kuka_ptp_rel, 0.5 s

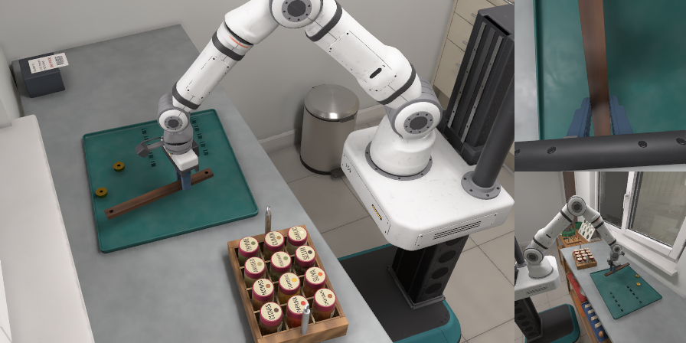R joints 15 40 103 0 37 -28, 582 -139 74, 0 0 -100, 22 -98 0, 23. Torso joints 538. Base. Camera 714 812 1071, -23 -66 -71, -95 32 0

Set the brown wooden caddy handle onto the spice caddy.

PTP_REL {A1 -7.20, A2 -10.33, A3 9.90, A4 -0.41, A5 0.07, A6 -12.38}
GRIP(0.0)
